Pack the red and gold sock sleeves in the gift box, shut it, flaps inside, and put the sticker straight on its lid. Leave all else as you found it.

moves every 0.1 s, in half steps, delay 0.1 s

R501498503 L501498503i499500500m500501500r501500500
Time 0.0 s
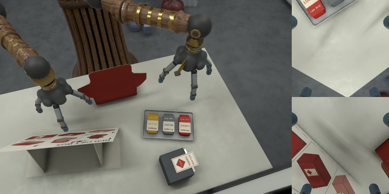C561 R411714360500600500598500519195t500390679i609500679m500609679r391500679e341649438 L545694386500600500402500481195t500610679i610500679m500390679r390500679e456631440

Rt500506500i494500500m500494500r506500500 L495492498496502500500t500494500i494500500m500506500r506500500
Rt500512500i489500500m500489500r511500500 L487484490490506502500t500488500i488500500m500512500r512500500
Rt500511500i489500500m500489500r511500500 L478476479484510506500t500489500i489500500m500511500r512500500
Rt500508500i489500500m500489500r511500500 L473468473479514508500t500492500i489500500m500511500r511500500
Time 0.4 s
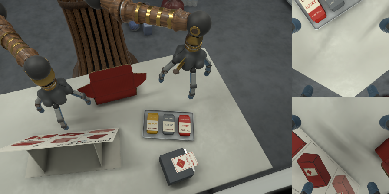C561 R411714360500600500598500519181t500400679i600500679m500600679r400500679e341649438 L543691384499600495401498484181t500600679i600500679m500400679r400500679e455630440

Rt500505500i489500500m500489500r511500500 L466460468474516508500t500494500i489500500m500511500r511500500
Rt500505500i489500500m500489500r511500500 L462456463472518509500t500495500i489500500m500511500r511500500
Rt500506500i489500500m500489500r511500500 L461456461470520509500t500494500i489500500m500511500r511500500
R499498502t500507500i489500500m500489500r511500500 L461456459469520510500t500493500i489500500m500511500r511500500
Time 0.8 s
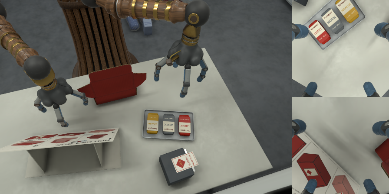C561 R411714360500600500598500519159t500408679i587500679m500587679r413500679e341649438 L535683376491597476401490498159t500592679i586500679m500414679r414500679e450628440

Rt500508500i489500500m500489500r511500500 L461454459469520510500t500492500i489500500m500511500r511500500
Rt500509500i489500500m500489500r511500500 L461454459469520510500t500491500i489500500m500511500r512500500
Rt500509500i489500500m500489500r511500500 L461456459469518510500t500491500i488500500m500512500r512500500
Rt500509500i488500500m500488500r512500500 L461454459469518510500t500491500i488500500m500512500r512500500e494476484
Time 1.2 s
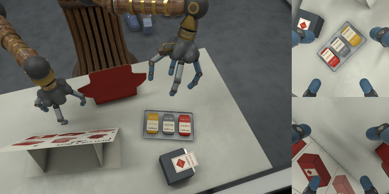C561 R411714360500600500598500519138t500417679i575500679m500575679r425500679e341649438 L527674366481589459402485514138t500583679i575500679m500425679r426500679e447626439

Rt500509500i488500500m500488500r512500500 L460454458469520510500t500491500i488500500m500512500r512500500e497476481
Rt500509500i488500500m500488500r512500500 L461456459468520512500t500491500i489500500m500511500r511500500e501480483
Rt500511500i494500500m500494500r506500500 L465458460469518510500t500489500i495500500m500505500r505500500e505482485
Rt500512500i495500500m500495500r505500500 L470462465473516508500t500488500i496500500m500504500r504500500e504484486
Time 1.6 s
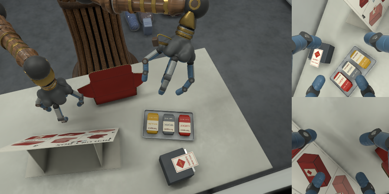C561 R411714360500600500598500519109t500431679i559500679m500559679r441500679e341649438 L517662355465574442408484534108t500569679i559500679m500441679r442500679e445621436

Rt500512500 L473470473477514507500t500489500
Rt500507498i487500497m500487497r513500497 L478476479482512507500t500494498i487500497m500513497r513500497
Rt500502500i499500500m500499500r501500500 L486484487489508504500t500498500i499500500m500501500r501500500
Rt500501500 L495492496t500499500
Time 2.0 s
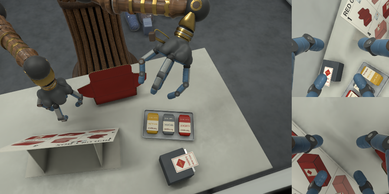C561 R411714360500600500598500519087t500444678i551500678m500551678r449500678e341649438 L511656348456563435412486546088t500557678i551500678m500449678r450500678e446618434

Li505500501m500495501
Lt500499500
Ri501500500m500501500r499500500
Lr499500500
hold
R500498504 L502498505
hold
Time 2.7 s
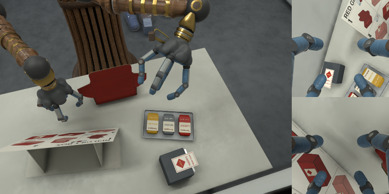C561 R411714360500600500598500519092t500444679i555500679m500555679r445500679e341649438 L510655348456562435413486546092t500556679i556500679m500444679r445500679e446618434

hold
R501496503
L501498503e508512506
R501498503 Le517534521
Le524550530
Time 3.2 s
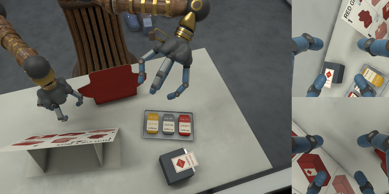C561 R411713360500600500598500519092t500444679i555500679m500555679r445500679e341649438 L510655348456562435413486546092t500556679i556500679m500444679r444500679e446619434

L500498504497500501500e527552532
Le529550533
Le534546532
Le536544531
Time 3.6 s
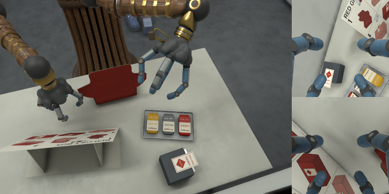C561 R411713360500600500598500519092t500444679i555500679m500555679r445500679e341649438 L510655348456562435413486546092t500556679i556500679m500444679r444500679e451630442

Le536542531
L501500503e538540532
Le539536530
Le539534530
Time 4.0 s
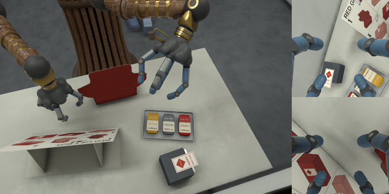C561 R411713360500600500598500519092t500444679i555500679m500555679r445500679e341649438 L510655348456562435413486546092t500556679i556500679m500444679r444500679e458640449

Le542530529
Le542528529
Le541526527
Le532518521
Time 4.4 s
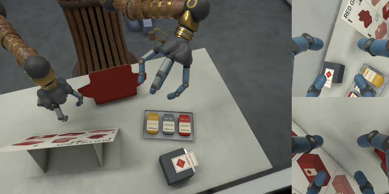C561 R411713360500600500598500519092t500444679i555500679m500555679r445500679e341649438 L510655348456562435413486546092t500556679i556500679m500444679r444500679e467647457

hold
hold
hold
R499494502t500504500i495500500m500495500r505500500 L497500507500504500500
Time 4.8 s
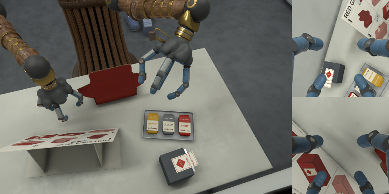C561 R411713360500600500598500519092t500444679i555500679m500555679r445500679e341649438 L511655348455562435413486546092t500556679i556500679m500444679r444500679e471650460

R499490502t500509500i490500500m500490500r510500500 L492500514503508499500
R501482503t500512500i487500500m500487500r513500500 L487502525503514499500
R500474504t500512500i487500500m500487500r513500500 L482506536503520499500
R498468504499496497500t500512500i488500500m500488500r512500500 L477508547503526497500
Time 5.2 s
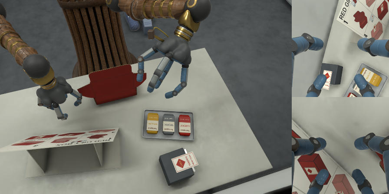C561 R411711360500600500598500519074t500453679i547500679m500547679r453500679e341649437 L509656351452563439416486552092t500556679i556500679m500444679r444500679e472650460

R499464502500490496500t500503499i495500498m500495498r505500498 L471508551506530496500
R499468502500488496500t500507498i489500496m500489496r511500496 L473508545505528498500
R499474502500490496500t500501500i499500500m500499500r501500500 L479506537505524498500e539512515
R499476502500490496500t500504499i495500499m500495499r505500499 L484504532505522498500e566522534
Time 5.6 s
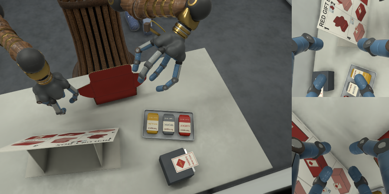C561 R411704360503600500597498525052t500463678i535500677m500535677r465500677e339648437 L503658361443566451427486567092t500556679i556500679m500444679r444500679e474652462

R499476502498490495500t500507497i490500496m500490496r510500496 L487506534504520500500e571520538
R499476502498490495500t500499501i501500501m500501501r499500501 L490508533503518499500e562514532
R498478504500490496500t500501500i498500500m500498500r502500500 L493508530501516498500e558510528
R499480502500490496500t500497502i507500503m500507503r493500503 L494506528501516498500e557506525
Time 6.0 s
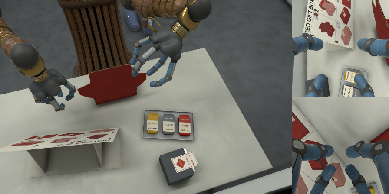C561 R411700360506600499594494532040t500469676i528500676m500528676r472500676e337647437 L499660368438569462437485577092t500556679i556500679m500444679r444500679e487656470

R499480502501492494500 L494508528503516497500e554502522
R499480502501492494500 L495508526503516497500e553500519
R497480501500492496500 L497506527502516496500e551500518
R499480502500490496500 L498506530502516496500e549498517
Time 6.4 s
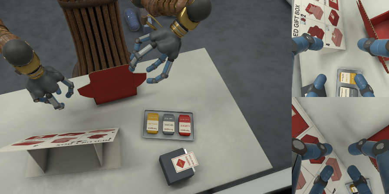C561 R411695360511599500592490539049t500466678i534500678m500534678r466500678e335647437 L498662374436571471447485583092t500556679i556500679m500444679r444500679e499658477

R498478504500492496500 L498508530502516496500e547494517
R499478502500492496500 L502508529502518496500e550492516
R499478502499494497500 L506508531502518495500e555490514
R499478502499494497500 L508510532503518493500e555488514
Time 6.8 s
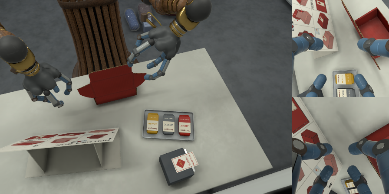C561 R411691360514599500589488545049t500466678i534500679m500534679r466500679e334646436 L498664380436574480457486589092t500556679i556500679m500444679r444500679e509657482

R499478502499494497500 L507512534503520493500e557486514
R499478502 L509514539502524490500e563482517
R498478504 L511516544502526490500e567478521
R498482504 L519526552500528489500e560482529
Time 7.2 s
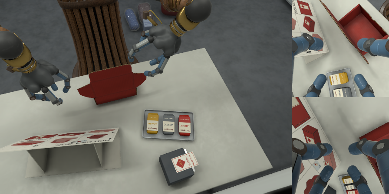C561 R411686360515599500587487548049t500466678i534500679m500534679r466500679e333645435 L499667388439579491470487595092t500556679i556500679m500444679r444500679e521655486

R499488502 L528538556498528486500e548488535
R499492502 L536548542494528484500e552482530
L542554519492530483500e564468518
L544556500492532483500e572456499
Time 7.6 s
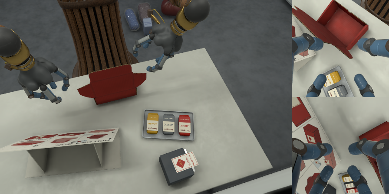C561 R411684360515599500587487548049t500466678i534500679m500534679r466500679e333644434 L504674398445584501487491599092t500556679i556500679m500444679r444500679e532652495

L541556487492530483500e575446489
L538552479492530483500e574440480
L536550474490530483500e559446471
L532548468488530484500e533460464
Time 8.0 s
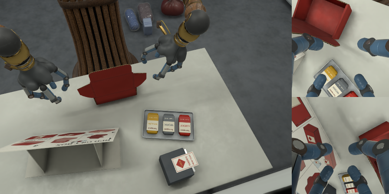C561 R411683360515599500587487548049t500466678i534500679m500534679r466500679e333644434 L515689396458591508513497599092t500556679i556500679m500444679r444500679e548642494

L528546462488528484500
L526548457488528482500
L523550453490528483500
L519544456489524484500
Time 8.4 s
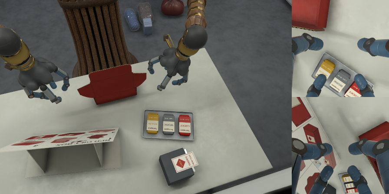C561 R411683360515599500587487548049t500466678i534500679m500534679r466500679e333644434 L523701388472596509536502593092t500556679i556500679m500444679r444500679e553634486

L516538463490520487500
L511528474492512492500
L505516485
L501506494
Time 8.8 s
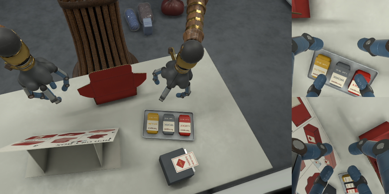C561 R411683360515599500587487548049t500466678i534500679m500534679r466500679e333644434 L528710380481598508550502587092t500556679i556500679m500444679r444500679e552631478

L498500499
hold
L497498501
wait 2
L497498501
